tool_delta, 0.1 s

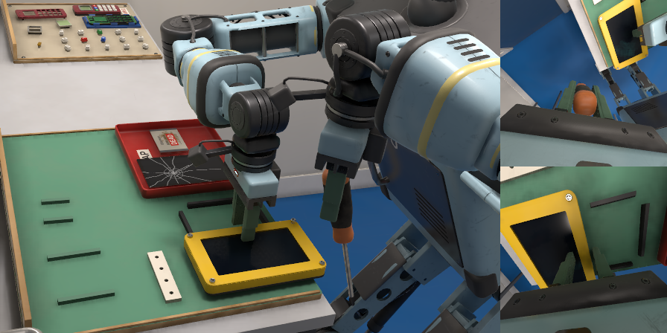R 72 657 900, 1 100 1, -36 0 93, 34. L 162 459 696, 1 100 1, 33 -1 95, 29. Base. Camera 708, 7 52 85, 99 -13 0

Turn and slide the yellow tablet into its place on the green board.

R500500500500500500466 L500500500500500500471 B500500500
